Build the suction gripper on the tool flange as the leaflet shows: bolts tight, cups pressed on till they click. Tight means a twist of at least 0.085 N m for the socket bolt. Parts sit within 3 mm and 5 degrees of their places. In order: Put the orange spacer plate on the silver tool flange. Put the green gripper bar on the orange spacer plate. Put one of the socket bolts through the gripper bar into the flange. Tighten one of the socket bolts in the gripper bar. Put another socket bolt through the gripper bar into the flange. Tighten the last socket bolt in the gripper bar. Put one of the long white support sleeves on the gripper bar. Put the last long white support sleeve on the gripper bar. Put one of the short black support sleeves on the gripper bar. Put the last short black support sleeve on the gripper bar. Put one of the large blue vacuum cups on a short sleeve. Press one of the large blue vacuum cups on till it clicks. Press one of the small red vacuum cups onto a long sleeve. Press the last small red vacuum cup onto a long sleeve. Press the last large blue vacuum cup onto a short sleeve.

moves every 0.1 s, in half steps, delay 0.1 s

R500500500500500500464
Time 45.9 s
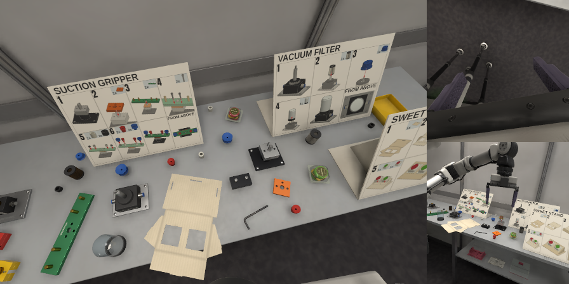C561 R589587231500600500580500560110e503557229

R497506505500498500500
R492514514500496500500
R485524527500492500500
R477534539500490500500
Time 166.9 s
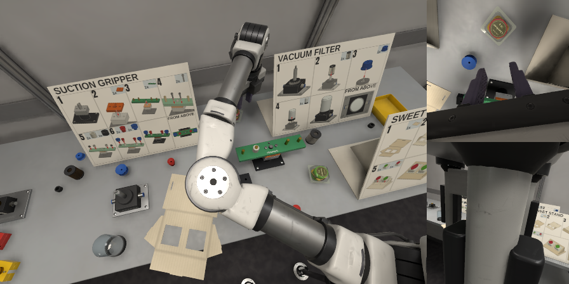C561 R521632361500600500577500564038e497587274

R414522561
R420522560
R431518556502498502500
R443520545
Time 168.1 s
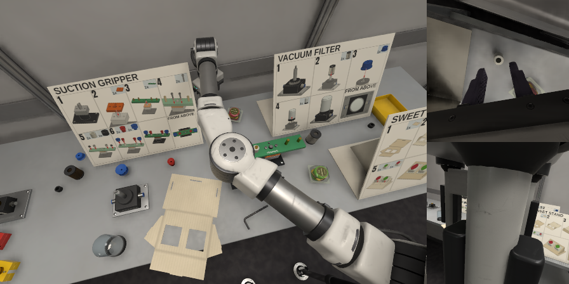C561 R492652381500600500574501567038e507597292

hold
hold
R500510502
R501524504
R501540504
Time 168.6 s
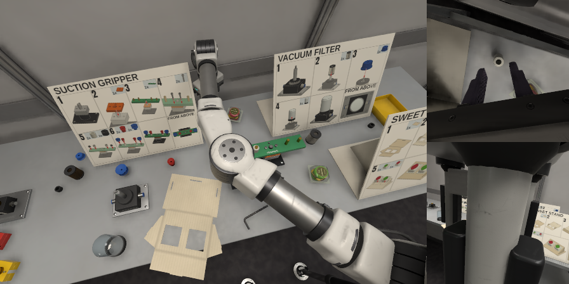C561 R492653381499600500574500567038e507597292

R500546502
R500542502
R500530500
R500516500
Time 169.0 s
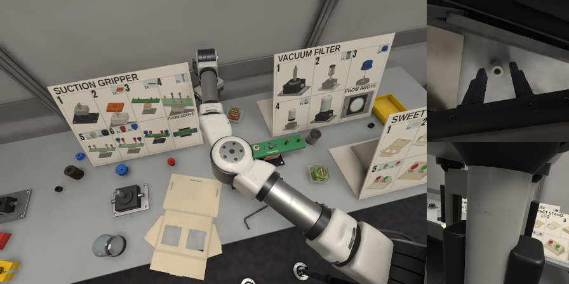C561 R493662382500600500574500567038e507601292

hold
hold
R500498500502500500462
hold
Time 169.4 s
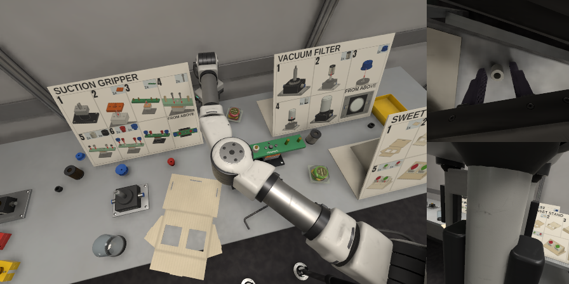C561 R493664382500600500574501567038e507602292

hold
hold
hold
hold
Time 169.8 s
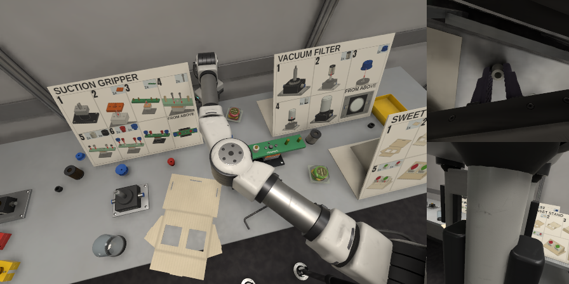C561 R493664382500600501574500567019e507602292

hold
R500488500
R500474500
R504456497
R512444490
